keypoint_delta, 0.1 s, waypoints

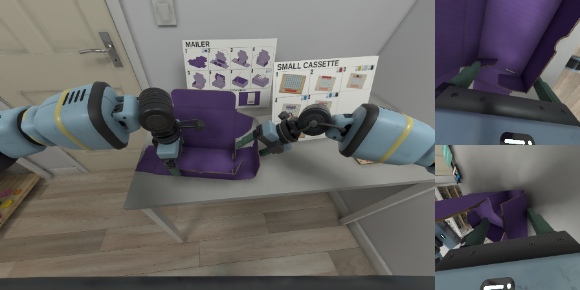R 108 385 324, -65 74 14, 75 66 2, 81. L -129 387 296, 0 99 17, 5 17 -98, 110. Base. Camera 449, 0 74 67, 100 0 0

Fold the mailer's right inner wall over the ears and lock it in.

R497506501498495498487494499 L499507503502498491500507492 B500500500
